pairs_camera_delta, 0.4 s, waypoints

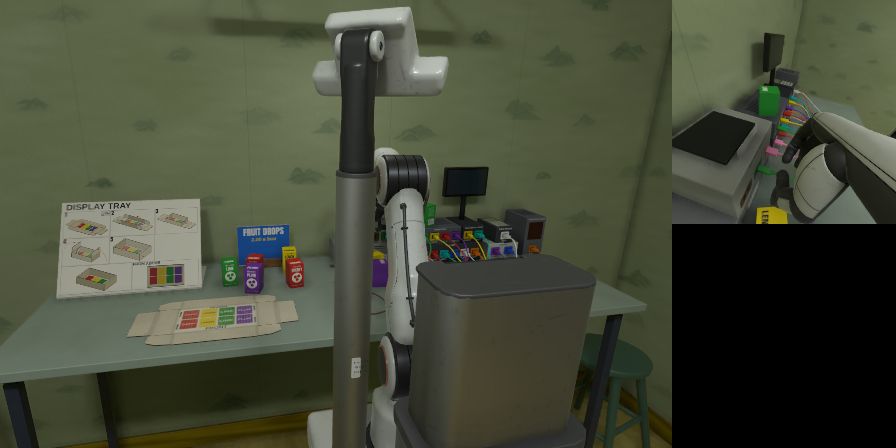R 189 25 1436, -7 76 65, 98 -5 17, 4, tips 24 49 154, 25 86 157, 9 62 105, -14 57 94, -30 55 85. Base. Camera 1391, 1 -96 -27

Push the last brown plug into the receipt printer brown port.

position x=-32 y=+1 z=-7 rotation rx=-0.1 ry=-0.2 rz=+0.1 grip=+1 thumb thumb_x=+0 thumb_y=+0 thumb_z=+1 index index_x=+0 index_y=-1 index_z=+0 middle middle_x=+0 middle_y=+0 middle_z=-1 ring ring_x=+0 ring_y=+0 ring_z=+0 little little_x=+0 little_y=+0 little_z=-1 | base forward=+0 left=-30 turn_left=+0.1
